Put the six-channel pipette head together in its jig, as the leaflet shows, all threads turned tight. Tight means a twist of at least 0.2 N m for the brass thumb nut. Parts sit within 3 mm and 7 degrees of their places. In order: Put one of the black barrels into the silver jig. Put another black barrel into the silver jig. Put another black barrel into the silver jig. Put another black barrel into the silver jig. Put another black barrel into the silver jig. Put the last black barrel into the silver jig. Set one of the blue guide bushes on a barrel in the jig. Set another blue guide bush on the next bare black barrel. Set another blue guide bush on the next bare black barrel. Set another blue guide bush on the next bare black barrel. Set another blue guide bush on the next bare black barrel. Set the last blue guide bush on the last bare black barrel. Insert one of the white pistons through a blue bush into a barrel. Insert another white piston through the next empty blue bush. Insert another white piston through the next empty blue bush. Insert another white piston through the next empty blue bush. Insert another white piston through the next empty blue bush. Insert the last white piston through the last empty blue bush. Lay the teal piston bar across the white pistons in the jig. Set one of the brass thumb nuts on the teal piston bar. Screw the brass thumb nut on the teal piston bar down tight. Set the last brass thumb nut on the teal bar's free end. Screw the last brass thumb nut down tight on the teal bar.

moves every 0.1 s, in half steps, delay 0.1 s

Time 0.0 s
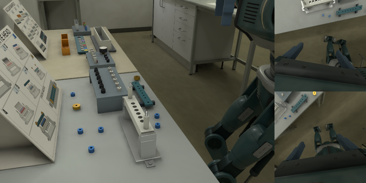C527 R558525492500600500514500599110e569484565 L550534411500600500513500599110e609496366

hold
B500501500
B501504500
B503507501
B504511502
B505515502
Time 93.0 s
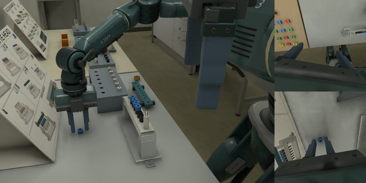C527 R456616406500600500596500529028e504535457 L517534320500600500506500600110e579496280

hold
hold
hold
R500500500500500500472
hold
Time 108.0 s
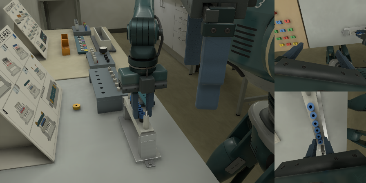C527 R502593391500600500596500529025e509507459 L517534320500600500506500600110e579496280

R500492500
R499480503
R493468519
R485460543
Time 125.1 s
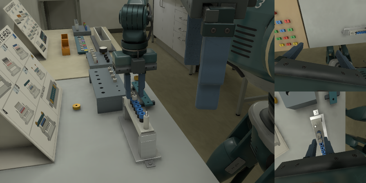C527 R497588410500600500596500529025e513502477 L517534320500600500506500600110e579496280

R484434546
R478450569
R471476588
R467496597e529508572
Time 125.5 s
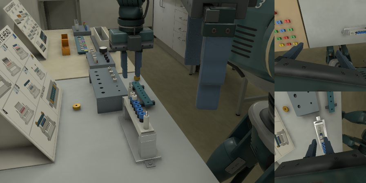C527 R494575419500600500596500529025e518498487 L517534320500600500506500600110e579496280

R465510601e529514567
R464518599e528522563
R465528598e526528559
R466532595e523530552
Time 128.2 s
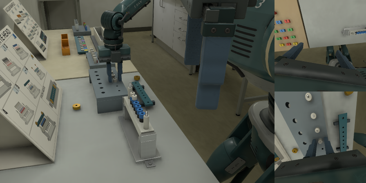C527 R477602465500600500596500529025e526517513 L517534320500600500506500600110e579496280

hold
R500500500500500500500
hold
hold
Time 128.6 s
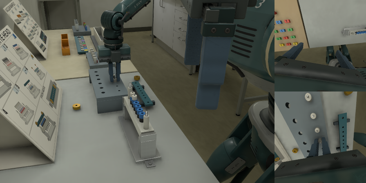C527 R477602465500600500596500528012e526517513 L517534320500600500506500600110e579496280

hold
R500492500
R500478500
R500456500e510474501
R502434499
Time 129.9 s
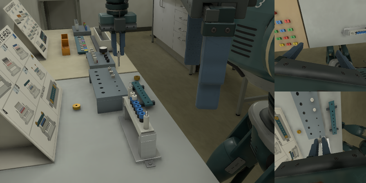C527 R484571447500600501596500528012e528501507 L517534320500600500506500600110e579496280

R533492403e471480440
R533496403e472482435
R533500403e474484429
R533502403e475488428
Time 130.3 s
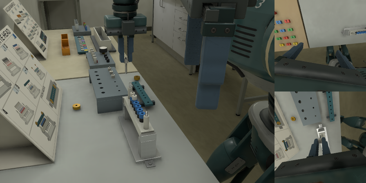C527 R491569426500600501596500528012e522496494 L517534320500600500506500600110e579496280

R530508410e476494430
R528518418e479500433
R521528439e482506445
R510536467e487512468
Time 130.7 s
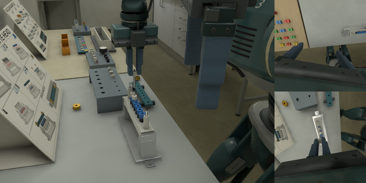C527 R498572407500600501596500528012e517495478 L517534320500600500506500600110e579496280

R502532489e491512487
R502520499
R501510502
hold
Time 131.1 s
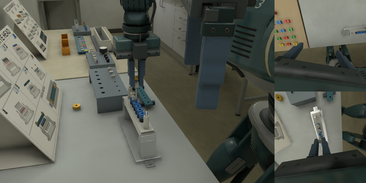C527 R498578405500600500596500528012e515497473 L517534320500600500506500600110e579496280

hold
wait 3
R500506500
R498512501
R500514500
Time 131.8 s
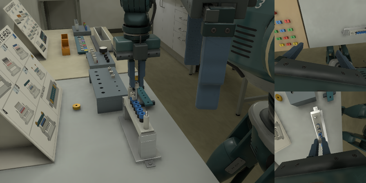C527 R498578405500600500596500528012e515497474 L517534320500600500506500600110e579496280

R499512498
R500510500
R500510500
R500516500
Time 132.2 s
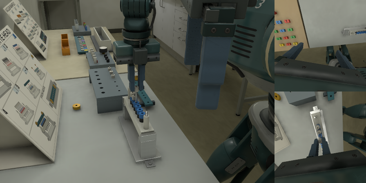C527 R498581405500600500596500528012e514498473 L517534320500600500506500600110e579496280

R500524500
R500526500
R500526500
R500522500
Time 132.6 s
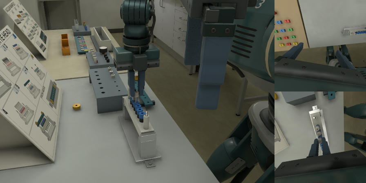C527 R498585405500600500596500528012e513500472 L517534320500600500506500600110e579496280

R500518500
R498512501
R498510501
hold
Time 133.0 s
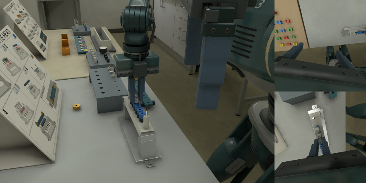C527 R498589405500600500596500528012e512502472 L517534320500600500506500600110e579496280

R500502500
hold
hold
R500502500500500500513
hold
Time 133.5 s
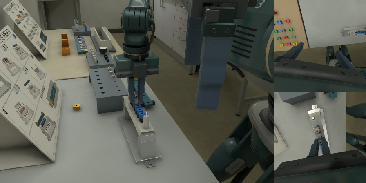C527 R498590405500600500596500528014e512503472 L517534320500600500506500600110e579496280

hold
hold
R500492500
R500478500
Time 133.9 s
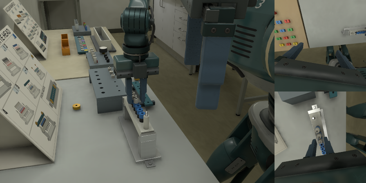C527 R498590405500600500596500528025e512503472 L517534320500600500506500600110e579496280

R497464514
R488456536
R479462561e521482555
R474476578e524490568
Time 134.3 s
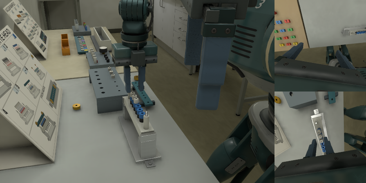C527 R496582410500600500596500528025e514500476 L517534320500600500506500600110e579496280

R471490588e524502575
R469500593e525510572
R468508594e525514569
R467512597e526518567
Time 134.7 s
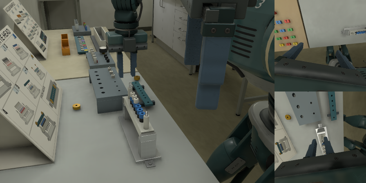C527 R490581429500600500596500528025e519500492 L517534320500600500506500600110e579496280

R467514597e528520563
R469516596e529520557
R469518596e528522551
R468518591e526522545
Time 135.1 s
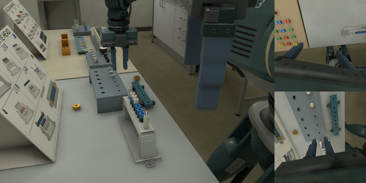C527 R483584450500600500596500528025e525504505 L517534320500600500506500600110e579496280

R471522588e523524540
R471526585e520528535
R475530573e515538531
R483534551e508540523
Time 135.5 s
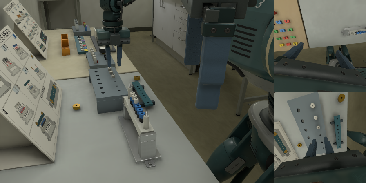C527 R476589469500600500596500528025e530509514 L517534320499600500506500600110e579496280

R491530530
R496520512
R498510501
R499504498
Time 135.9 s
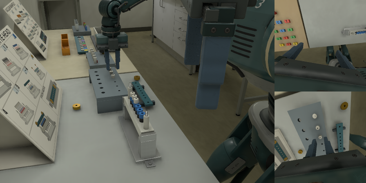C527 R475594474500600500596500528025e531515518 L517534320500600500506500600110e579496280

hold
hold
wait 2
R500512500
R500526500
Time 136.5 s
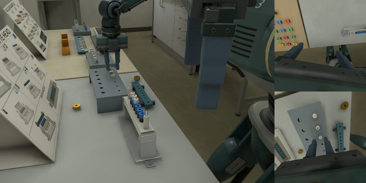C527 R475594474500600500596500528025e531516518 L517534320500600500506500600110e579496280

R501532502
R500530500
R500522500
R500512500
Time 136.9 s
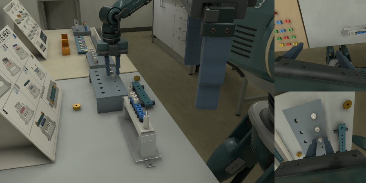C527 R475600474500600500596500528025e530518517 L517534320500600500506500600110e579496280

hold
R500502500
hold
hold
R500500500500500500474
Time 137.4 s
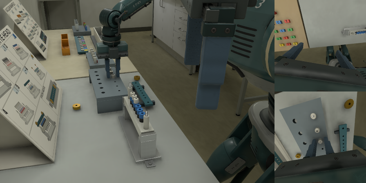C527 R475602474500600500596500528025e530519517 L517534320500600500506500600110e579496280

hold
hold
hold
R500498500
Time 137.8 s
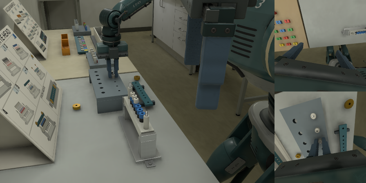C527 R475602474500600500596500528012e530519517 L517534320500600500506500600110e579496280

R500484500
R500468500
R502446499
R502432496
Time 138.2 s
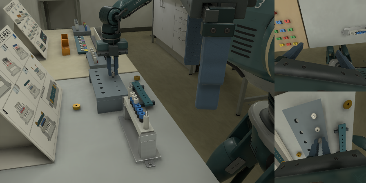C527 R475599474500600500596500528012e530518518 L517534320500600500506500600110e579496280

R507434481e506468494
R511444462e499466487
R521454439e490470478
R526460422e484472472
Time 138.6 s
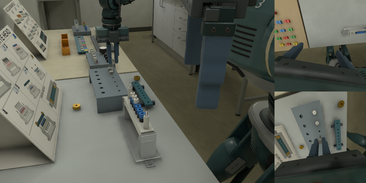C527 R476585470500600500596500528012e532511517 L517534320500600500506500600110e579496280

R529464412e479472464
R530468410e476472458
R531472407e474472452
R531474404e473472446
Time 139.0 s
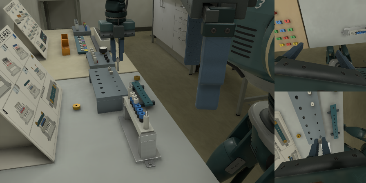C527 R482577452500600501596500528012e528505509 L517534320500600500506500600110e579496280

R532474401e472474442
R532474401e475474438
R533476403e476476432
R533478403e478478429
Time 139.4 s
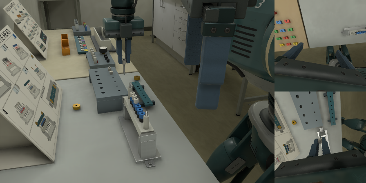C527 R489572431500600501596500528012e522499496 L517534320500600500506500600110e579496280

R531484404e480482427
R531492407e481488426
R527508416e484496430
R524526430e484506437
